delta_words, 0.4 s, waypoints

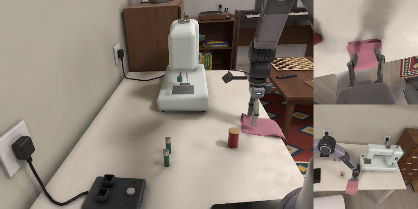R 269 374 615, -1 100 -1, 17 1 99, 46. Camera 1156, -3 45 89, 100 7 0

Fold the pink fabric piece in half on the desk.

R down 10 cw 1 tipright 1 close 1
